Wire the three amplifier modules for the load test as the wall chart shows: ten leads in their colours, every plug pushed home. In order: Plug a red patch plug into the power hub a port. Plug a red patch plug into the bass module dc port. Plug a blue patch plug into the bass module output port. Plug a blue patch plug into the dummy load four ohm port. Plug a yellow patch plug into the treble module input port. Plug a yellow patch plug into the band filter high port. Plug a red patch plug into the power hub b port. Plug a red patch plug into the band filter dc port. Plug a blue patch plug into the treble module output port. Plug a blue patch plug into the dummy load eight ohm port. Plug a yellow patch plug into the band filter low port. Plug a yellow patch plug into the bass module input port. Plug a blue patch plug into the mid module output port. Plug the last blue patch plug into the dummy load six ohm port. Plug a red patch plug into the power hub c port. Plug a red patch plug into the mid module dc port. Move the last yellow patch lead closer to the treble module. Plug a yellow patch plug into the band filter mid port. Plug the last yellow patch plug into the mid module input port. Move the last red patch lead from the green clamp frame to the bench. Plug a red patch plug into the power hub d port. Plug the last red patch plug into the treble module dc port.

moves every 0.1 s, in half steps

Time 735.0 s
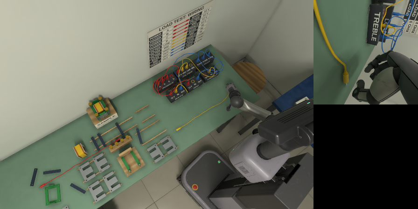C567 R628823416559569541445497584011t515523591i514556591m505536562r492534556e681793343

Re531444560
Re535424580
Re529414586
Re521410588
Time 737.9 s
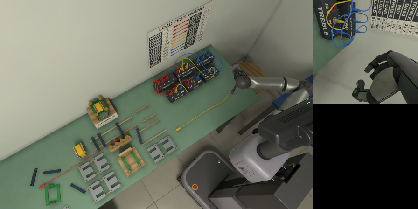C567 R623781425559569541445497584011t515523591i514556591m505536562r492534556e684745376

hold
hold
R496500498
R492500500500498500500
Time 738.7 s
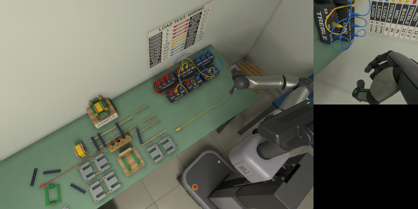C567 R619782425557569545442495581011t515523591i514556591m505536562r492534556e682741378

R454518501504484502500e460430525
R452522499502482502500e456420523
R452528497500482502500e442408523
R456532497498484502500e428404521
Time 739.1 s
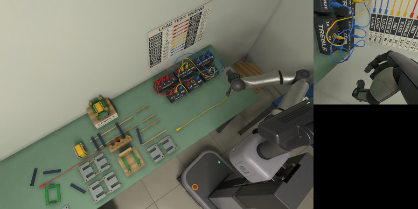C567 R611786425552569551435494575011t515523591i514556591m505536562r492534556e675729382

R462536495496486502500e418400515
R472540494494486502500e408396507
R482540496494490500500e398398501
R494536498492492498500e388400491
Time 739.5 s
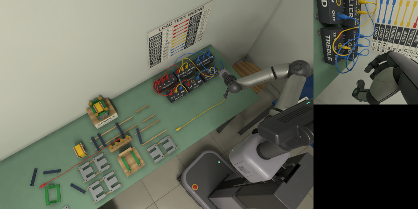C567 R607791425548570552430495571011t515523591i514556591m505536562r492534556e661713384

R506532502492498496500e380406484
R516524506492502496500e374414474
R522512510492506496500e369422462
R528502514494510496500e367432454
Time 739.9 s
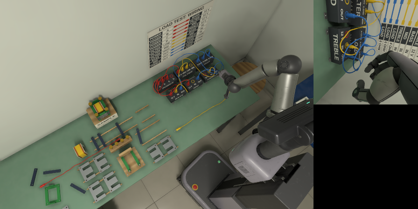C567 R609796426550572549430500571011t515523591i514556591m505536562r492534556e642699380

R530490516496512496500e367444446
R530480518500514496500e371456442
R526472518502516498500e379466438
R524464518502516498500e387476435
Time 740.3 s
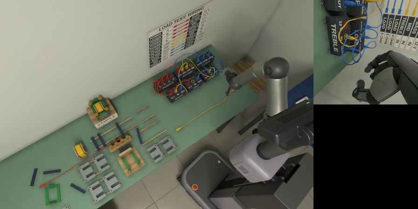C567 R614794429554571545435501576011t515523591i514556591m505536562r492534556e622691371

R520460516504516500500e399484435
R516458514504516500500e409492439
R510460512506514500500e423498443
R506462510506512500500e435502451
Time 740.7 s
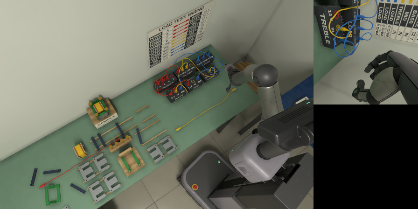C567 R617788431558570542441500581011t515523591i514556591m505536562r492534556e608689362

R502468506506510500500e447504459
R502474504504508500500e462504469
R500482502e474502478
R500488500502502500500
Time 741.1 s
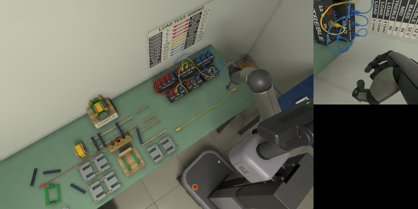C567 R617784432559570541445498583011t515523591i514556591m505536562r492534556e601690356

hold
hold
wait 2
R508532484
R518566470
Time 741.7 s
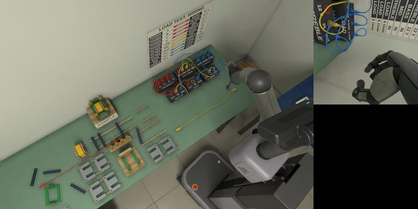C567 R617784432559569541445497583011t515523591i514556591m505536562r492534556e601690356

R527602456
R531620450
R533626446
R533626444
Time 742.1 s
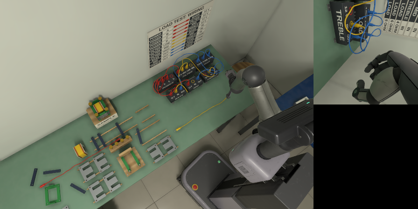C567 R622801425559569541445498583011t515523591i514556591m505536562r492534556e600699367

R529612448
R525596456
R522576464
R516560472500502500500
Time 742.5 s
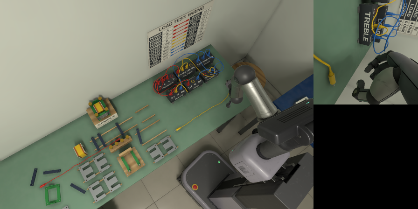C567 R626816419559569541445498583011t515523591i514556591m505536562r492534556e598714377

R510538480
hold
hold
hold
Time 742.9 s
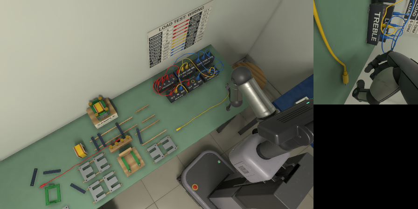C567 R628823416559569541446498584011t515523591i514556591m505536562r492534556e598719379

hold
R508510506500504500500
R516520512500508500500
R524530518500510500500
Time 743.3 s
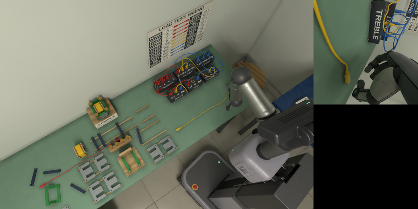C567 R629824417560569539448497585011t515523591i514556591m505536562r492534556e598721379

R524534518500510500500
R520534514502508500500
R514532510502506500500
R508528504
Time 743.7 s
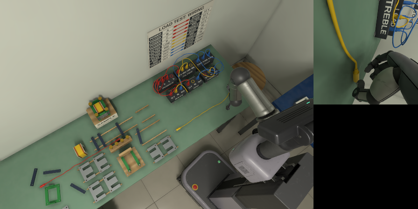C567 R632830420562569537451497587011t515523591i514556591m505536562r492534556e599726382

R502524502
R500520500
R500516498
R500510498
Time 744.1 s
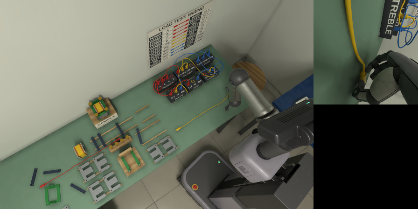C567 R633833420562569537452497588011t515523591i514556591m505536562r492534556e599730383

R498506498
hold
hold
hold
Rt502504501i501496501
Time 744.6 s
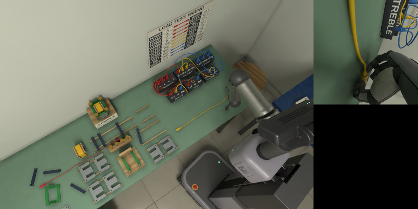C567 R632834420562569537452497588011t513523590i514556591m505536562r492534556e599731383

hold
Ri500495500
Rt501503500i500494500
hold
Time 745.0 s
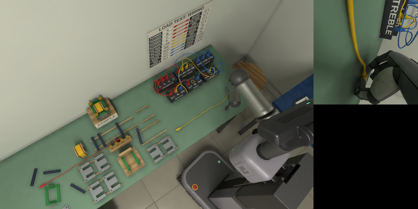C567 R632833420562569537452497588005t513526591i515552592m505536562r492534556e599731383

Rt501499500i501495500
Rt501496500i501494500
hold
Ri501494499
